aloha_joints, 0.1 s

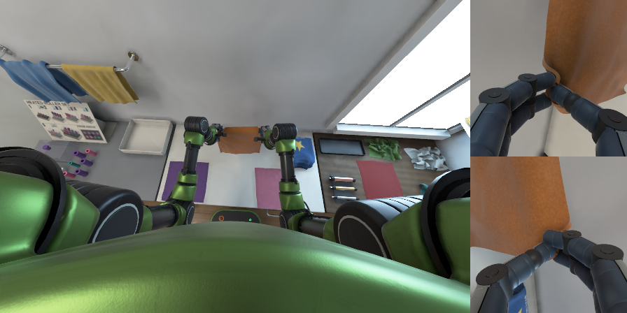R joints -7 -1 112 10 -100 0, 560 -112 1103, 74 25 -62, 64 0 77, 0, tips 0 -1 143, 12 3 144, -12 10 147. L joints -7 1 110 15 -103 4, 564 116 1101, 71 -27 -65, -69 -10 -72, 0, tips 0 9 144, 12 -2 146, -12 -2 146. Torso joints 842. Base. Head 3 66. Camera 90 12 1825, 41 2 -91, 5 -100 0
[-0.118, 0.015, 1.924, 0.256, -1.792, 0.076, 0.00, 0.000, 0.009, 0.144, 0.012, -0.002, 0.146, -0.012, -0.002, 0.146, -0.128, -0.022, 1.958, 0.178, -1.749, -0.006, 0.00, 0.000, -0.001, 0.143, 0.012, 0.003, 0.144, -0.012, 0.010, 0.147, 0.842, 0.000, 0.000, 0.000, 0.049, 1.151]

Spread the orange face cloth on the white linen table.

[-0.127, 0.021, 1.918, 0.251, -1.791, 0.082, 0.00, 0.000, -0.014, 0.132, 0.012, 0.016, 0.136, -0.012, 0.015, 0.136, -0.118, -0.019, 1.952, 0.182, -1.748, -0.015, 0.00, 0.000, 0.020, 0.130, 0.012, -0.011, 0.137, -0.012, -0.010, 0.137, 0.842, -0.012, 0.033, -0.003, 0.049, 1.151]
